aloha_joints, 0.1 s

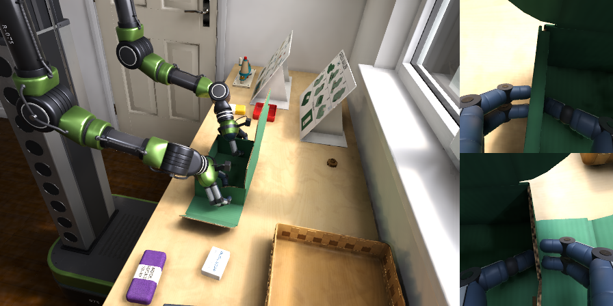R joints -3 -5 83 51 -53 57, 540 -131 23, 58 1 -81, 0 -100 -1, 4, tips 0 -8 126, 12 12 130, -12 13 130. L joints -7 -2 82 44 -55 65, 549 116 21, 52 3 -85, -2 -100 -5, 10, tips 0 14 126, 12 -13 131, -12 -13 128. Torso joints 679. Base. Camera 650 -796 698, -14 79 -60, 98 21 5
[-0.116, -0.039, 1.427, 0.773, -0.956, 1.131, 0.08, 0.000, 0.014, 0.126, 0.012, -0.013, 0.131, -0.012, -0.013, 0.128, -0.051, -0.096, 1.453, 0.896, -0.929, 0.987, 0.03, 0.000, -0.008, 0.126, 0.012, 0.012, 0.130, -0.012, 0.013, 0.130, 0.679, 0.000, 0.000, 0.000]

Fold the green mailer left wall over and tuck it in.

[-0.106, -0.073, 1.569, 0.750, -1.066, 1.179, 0.15, 0.000, 0.016, 0.129, 0.012, -0.015, 0.130, -0.012, -0.015, 0.130, 0.025, -0.159, 1.643, 0.966, -1.101, 0.966, 0.15, 0.000, -0.016, 0.129, 0.012, 0.016, 0.130, -0.012, 0.017, 0.130, 0.680, 0.000, 0.000, 0.000]
